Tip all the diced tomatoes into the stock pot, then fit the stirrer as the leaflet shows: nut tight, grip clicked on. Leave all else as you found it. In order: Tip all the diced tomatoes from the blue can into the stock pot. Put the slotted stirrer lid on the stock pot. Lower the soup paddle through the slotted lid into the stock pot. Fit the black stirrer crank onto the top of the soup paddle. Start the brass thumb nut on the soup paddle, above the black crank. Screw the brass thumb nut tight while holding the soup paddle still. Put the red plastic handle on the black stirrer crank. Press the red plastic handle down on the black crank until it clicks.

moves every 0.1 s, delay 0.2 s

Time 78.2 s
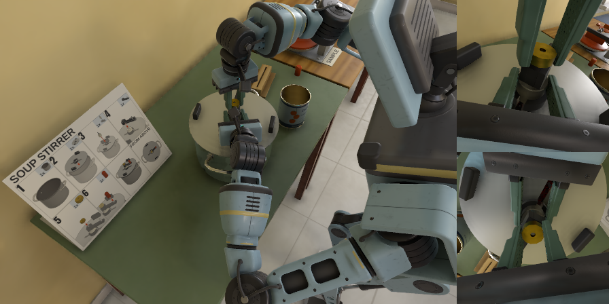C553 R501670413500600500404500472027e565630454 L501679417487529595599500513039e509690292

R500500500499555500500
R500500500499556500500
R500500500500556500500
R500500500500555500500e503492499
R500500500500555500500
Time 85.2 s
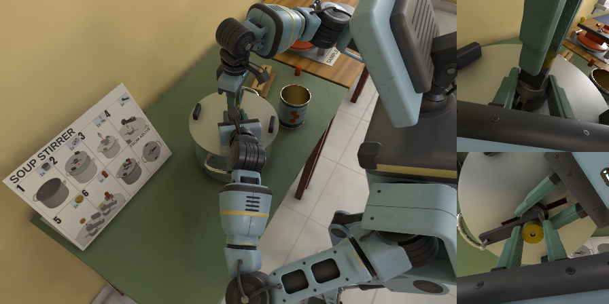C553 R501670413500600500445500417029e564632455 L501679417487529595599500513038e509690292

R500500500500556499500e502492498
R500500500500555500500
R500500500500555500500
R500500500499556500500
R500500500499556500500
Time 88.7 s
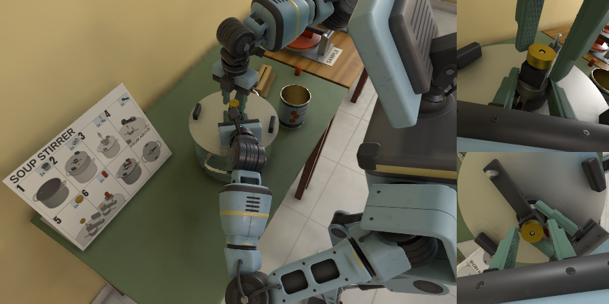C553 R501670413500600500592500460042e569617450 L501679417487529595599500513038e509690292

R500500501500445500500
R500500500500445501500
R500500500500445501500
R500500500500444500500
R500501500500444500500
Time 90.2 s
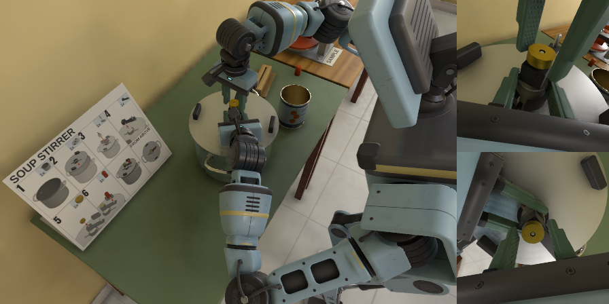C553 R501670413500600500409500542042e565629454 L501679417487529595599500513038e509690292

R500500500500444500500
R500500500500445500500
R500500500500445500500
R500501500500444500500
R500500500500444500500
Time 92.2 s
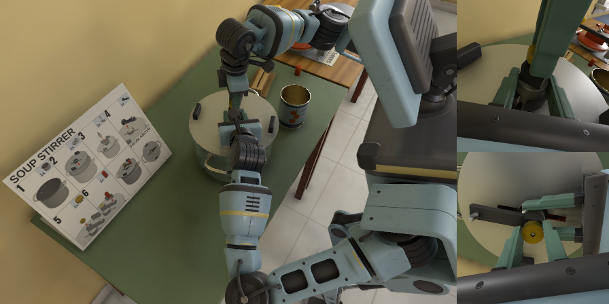C553 R501670413500600500505500400029e564634455 L501679417487529595599500513038e509690292

R500500500500555499500
R500500500500555500500
R500500500500556500500e502494500
R500500500500556500500
R500500500500556499500
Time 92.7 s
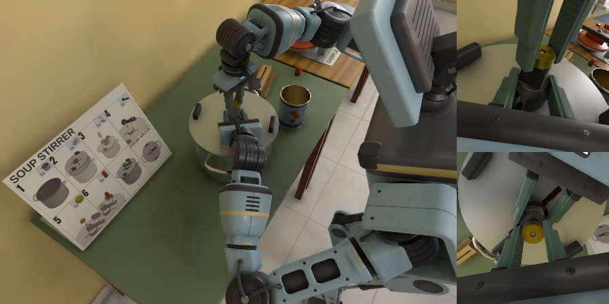C553 R501670413500600500417500445029e564631455 L501679417487529595599500513038e509690292

R500500500499555500500
R500500500499555500500
R500500500500556500500
R500500500500556500500e501492498
R500500500500556500500
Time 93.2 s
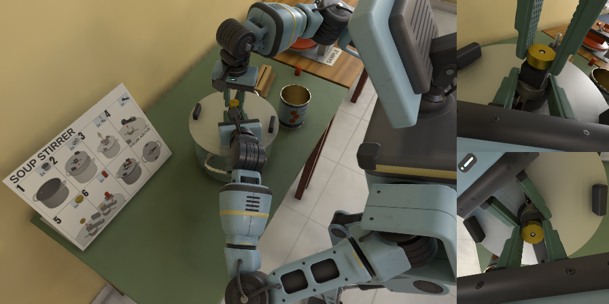C553 R501670413500600501410500544029e565629454 L501679417487530595599501513038e509690292

R500500500499555500500
R500500500499555500500
R500500500500556500500
R500500500500556500500
R500500500500555500500e502492498
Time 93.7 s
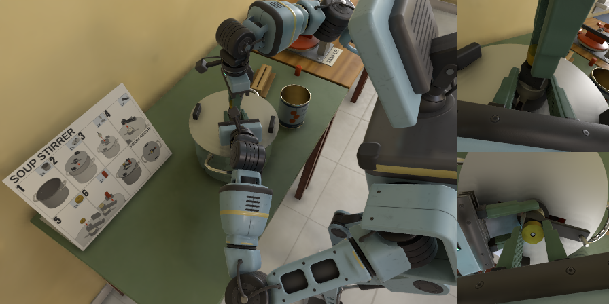C553 R501670413501600500493500600029e566626454 L501679417487530595599501513038e509690292

R500500500500555500500
R500500500500556500500
R499499500500556500500
R499499500500555500500
R500499499500555500500e504490497
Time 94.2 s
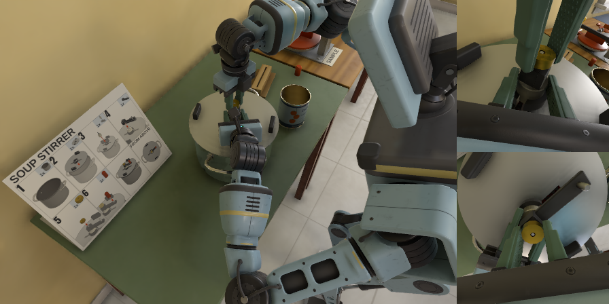C553 R501670413501600500583499556029e567622452 L501679417487529595599501513038e509690292

R500499499500556500500
R500499499500555500500
R499499500500545501500
R499499500500525501500
hold
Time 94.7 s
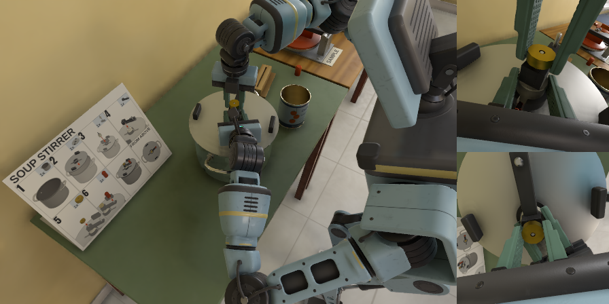C553 R501671413501600500594499467029e568618451 L501679416490529595599500511038e508689292

hold
R499499500500504501532 L499500500500496500529
hold
R500499500500503500500
hold
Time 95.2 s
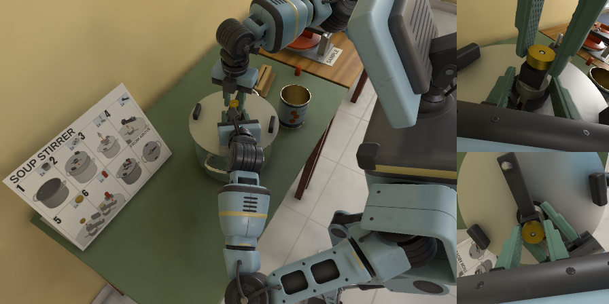C553 R501670413500600500592500460046e568618450 L501679417488529595599500512063e509690292

hold
L500500500
hold
R501496501 L501498497
R502491504501499500500 L501496493
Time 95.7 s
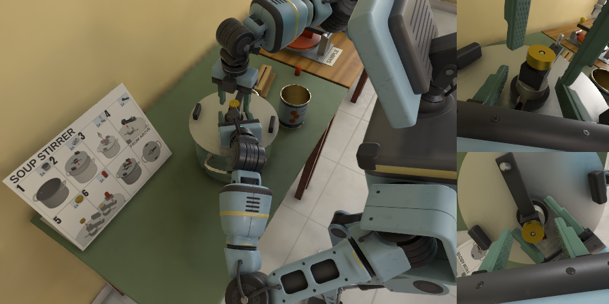C553 R501670413501600500591499459061e568618450 L501679417487529595599500513067e509690292

R509488513503498500500 L502493486e501491485
R518488523505497500500 L503489480501500500500
R526491534508495499500 L504487477
R532497541510493499500 L504487477501500500500
R534500545510492499500 L504487477502500500500
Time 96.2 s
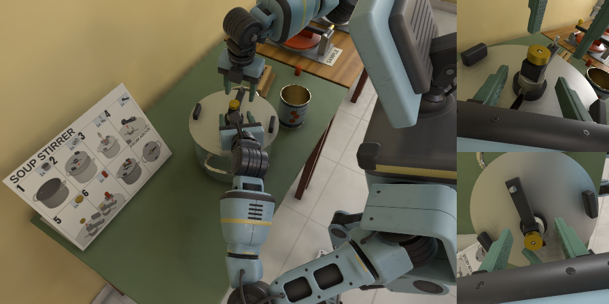C553 R508665423501600508593502463061e575612457 L503674408487528595599500514067e510686284

R534501546511493498500 L504488478
R534502546511493498500e531489526 L502490483
R534502545511493499500 L501493489
R534504545511493499500 L501497495
R534506545511493498500e531507531
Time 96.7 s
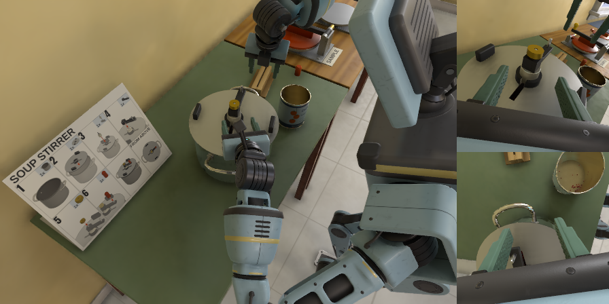C553 R526666448500596527597506478061e592607474 L504668398487526596599500514067e513681273

R533508545511493498500e530512531
R532510545511493498500
R532513544511493499500e533514527
R532516542510493499500e533522528
R530521541510493498500
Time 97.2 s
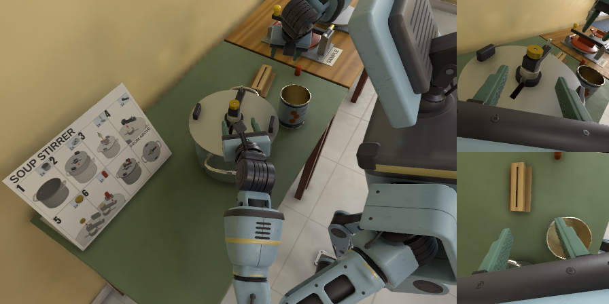C553 R544671472497589546599507493061e610612490 L504668398487526596599500514067e513681273

R529525540511493498500
R527528537511493499500e530530521
R525533534511493499500e529534520 L500500500501500500500
R522538531511493499500e524530514
R520541528511493498500e521532512
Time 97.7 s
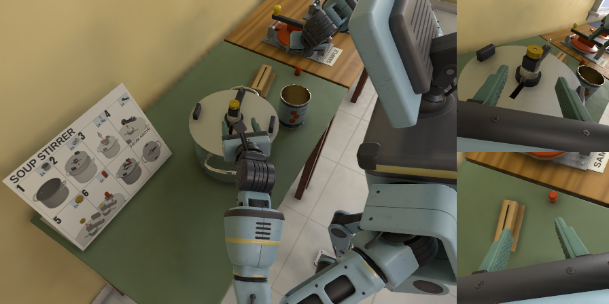C553 R559685493491578562600505508061e627627503 L504668398487526596599500514067e513681273

R517541524511493499500e516534509
R514541521510493499500
R510533515508495499500
R506521509506497500500e506519504
R503511504e505514502 Le500496499
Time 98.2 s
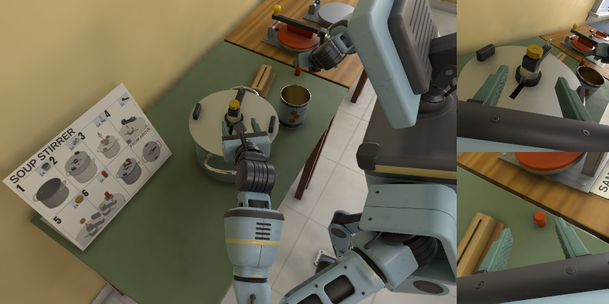C553 R568706505485566573598500521061e635642507 L504668398487526596599500514067e513682273

hold
hold
hold
R499502503
R499506506
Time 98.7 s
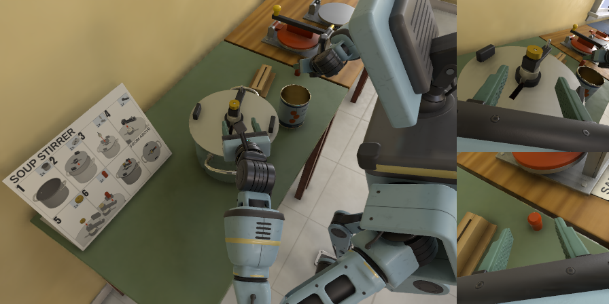C553 R569709506483564575598500522061e637646508 L504668398487526596599500514067e513681272

R499511511e505508501
R499515514e507514501
R498516516
R497517515
R497516513
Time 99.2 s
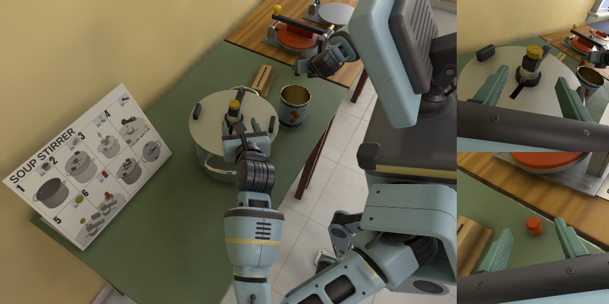C553 R568715512483564575598500522061e639650508 L504668398487526596599500514067e513680272

R498513511
R499509507
R499505504
R499502502
R500501500
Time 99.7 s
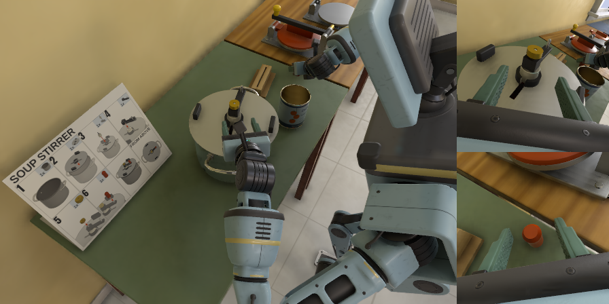C553 R567721517483565575598500522061e638652508 L504668398487526596599500514067e513681272

hold
R500500500500500500460
R500500500500500500460
R500500500500500500460
R500500500500500500460
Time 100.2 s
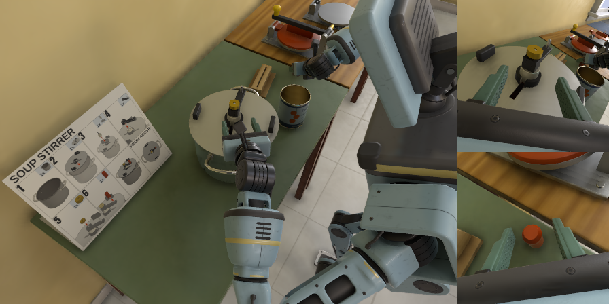C553 R567722518483565575598500522041e638653508 L504668398487526596599500514067e513681272

hold
hold
hold
hold
R500495500500499500500
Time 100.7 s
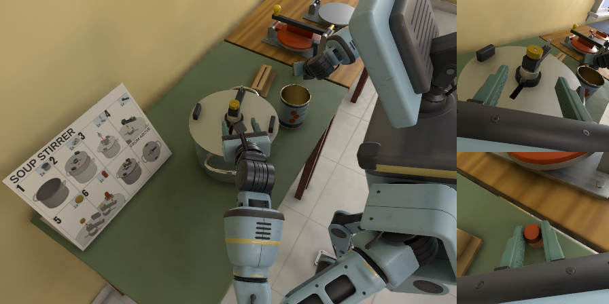C553 R567722518483565575598500522024e638653508 L504668398487526596599500514067e513681272

R500489500500498500500
R499476499500495500500
R497464498500491500500
R495454497500487500500
R495449496500484500500
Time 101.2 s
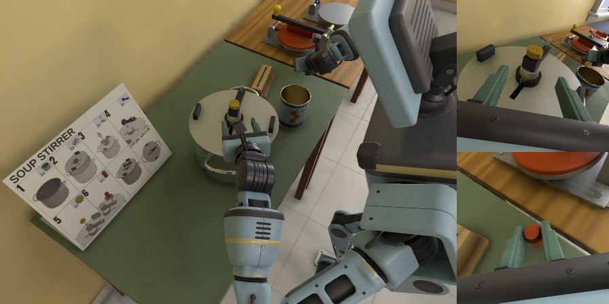C553 R566712517477565573596500529024e645651508 L504668398487526596599500514067e513681272

R493446494500482500500
R492447492500482500500
R490447490501482500500 L500500500
R488448487501482500500
R486450483500482500500
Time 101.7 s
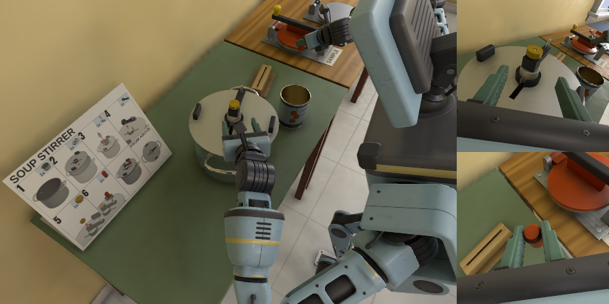C553 R562683513455564562581500558024e660649505 L504668398487526596599500514067e513681272

R483452479500482500500
R479457473500482500500
R475463468500482500500
R471470463500482500500
R469477459500482500500
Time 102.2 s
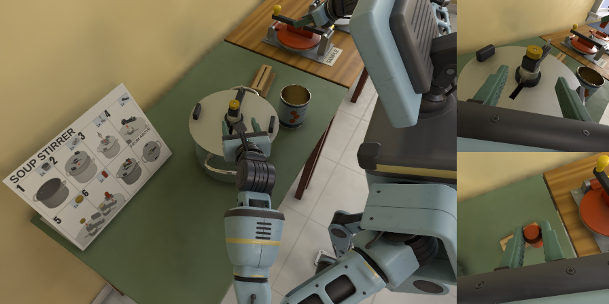C553 R552659500437565544557499582024e656642505 L504668398487526596599500514067e513681272

R467485456499482501500
R467491455499482501500
R467496454500482500500e469485498
R467500453500482500500e467485496
R466503453500482501500e466488495
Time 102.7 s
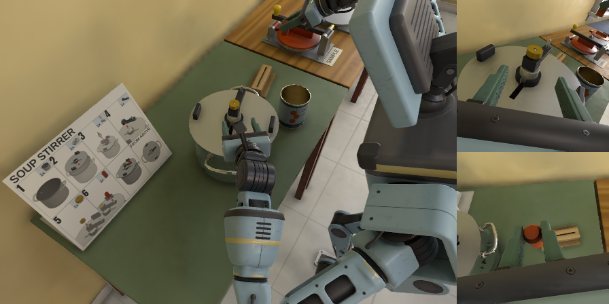C553 R535651476427565520526500596024e639633505 L504668398487526596599500514067e513681272

R467505454500482501500
R468508454500482500500
R468509454500481500500
R468509454500482500500e461498489
R470510456500483501500e463498487
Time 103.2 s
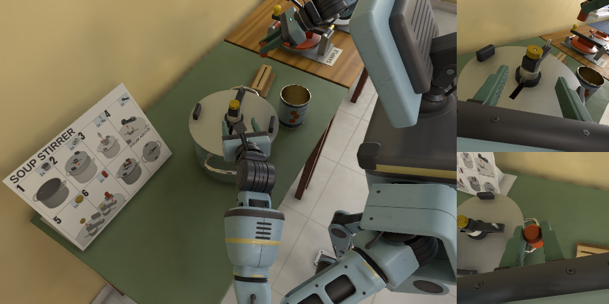C553 R517654451424565494492500600024e619629502 L504668398487526596599500514067e513681272

R475511462500486501500
R481511472499490500500
R488508483499495500500
R494506492500498500500
hold
